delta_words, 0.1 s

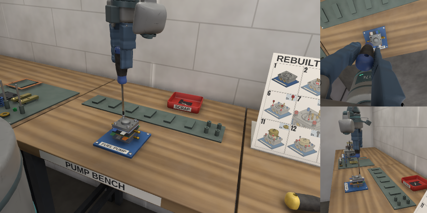R -81 143 548, -1 100 1, 59 1 -80, 31. Base. Camera 372, 3 43 90, 100 -7 0

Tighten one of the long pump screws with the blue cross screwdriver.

R down 1 close 8 B500500500
